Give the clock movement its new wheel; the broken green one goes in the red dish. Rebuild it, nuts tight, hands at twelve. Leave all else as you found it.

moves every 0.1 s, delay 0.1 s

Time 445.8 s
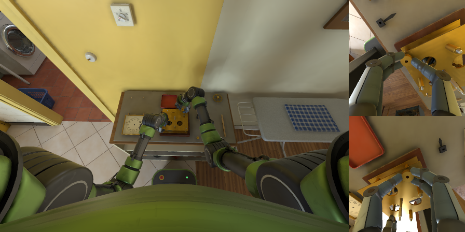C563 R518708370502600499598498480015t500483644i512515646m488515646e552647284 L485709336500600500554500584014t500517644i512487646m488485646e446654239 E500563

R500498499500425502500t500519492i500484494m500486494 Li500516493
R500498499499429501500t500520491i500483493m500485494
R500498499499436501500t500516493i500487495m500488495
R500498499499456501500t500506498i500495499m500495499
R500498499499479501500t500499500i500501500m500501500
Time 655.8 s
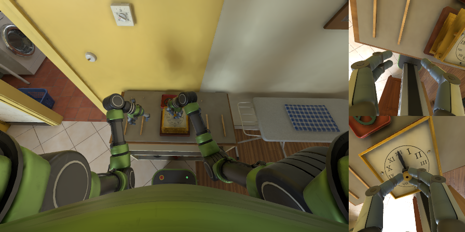C563 R504696353501600499585498448009t500485645i512511646m488511646e552653264 L451684336500600500598500518060t500539646i512462647m488462646e448654252 E500563

R501499500502529501500
hold
hold
hold
hold
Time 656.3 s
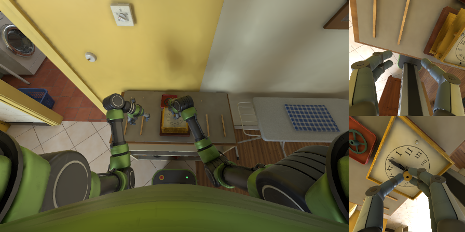C563 R504696353500600500562500422009t500486645i512511647m488511646e552653262 L451684336500600500598500518060t500539646i512462647m488462646e448654252 E500563

R501500499500499500500t500507498m500496499
R501499499500493500500t500502499i500498499m500499499
R501500498500474500500t500499500i500501500m500501500
R501500498500453500500t500498500i500502500m500502500
R501500498500436500500t500497500i500504500m500504500
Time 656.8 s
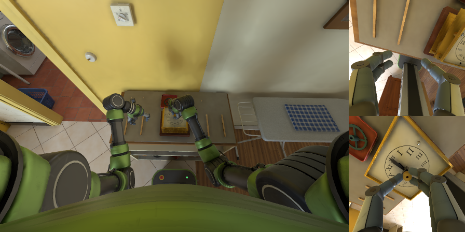C563 R504696353501600499577499437012t500483645i512513647m488512646e552653263 L451684336500600500598500518060t500539646i512462647m488462646e448654252 E500563

R500499498500428501500t500497500i500505500m500505500
R500498499500425502500t500496500i500506500m500506500
R499498499500425502500t500499500i500495500m500496500
R500498499500429502500t500503499i500496499m500497499
R499498499500437501500t500507498i500494498m500494498
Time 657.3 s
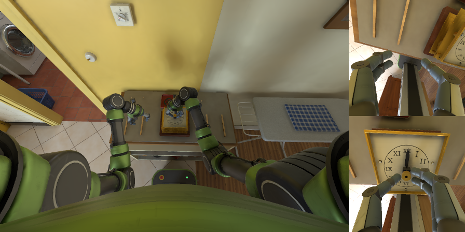C563 R504696352501600500595499530017t500480645i512514647m488514646e549649276 L451684336500600500598500518060t500539646i512462647m488462646e448654251 E500563

R500498499499458501500t500504500i500497500m500496500
R500498499499482501500t500498501i500501500m500500501
R500499499500516500500t500501500i500498499m500501500
R500499499500544500500t500504498i500496498m500498499
R500500499500564500500t500506497i500494498m500496498
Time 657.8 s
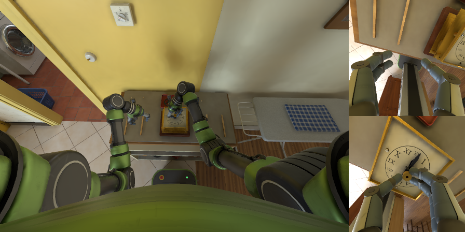C563 R504696352501600500589499546013t500483645i512513646m488513646e548648278 L451684336500600500598500518060t500539646i512462647m488462646e448654251 E500563

R501499499500572500500t500503499i500497499m500497499
R501499499501575501500t500503499i500497499
R501499500501575501500t500504499i500497499
R500499500501571501500t500506498i500496499m500497499
R500499500502563501500t500505498i500497499m500498499
